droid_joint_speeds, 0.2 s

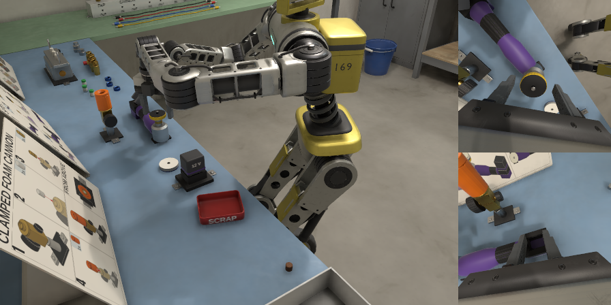R joints 32 38 -32 104 -140 64 13, 562 -185 65, 67 29 -69, 40 -92 0, 33. L joints 86 10 -87 80 -94 92 -42, 461 -13 99, 0 0 -100, -92 38 -1, 76. Torso joints 384. Base. Camera 241 1088 680, 0 -83 -56, -100 2 -4

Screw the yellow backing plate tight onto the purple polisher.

[0.00, 0.00, 0.00, 0.00, 0.00, 0.00, 0.00, 0.70, 0.21, 0.20, 0.23, 0.22, 0.23, 0.18, 0.21, 0.31, 0.000, 0.000, 0.000, 0.00]
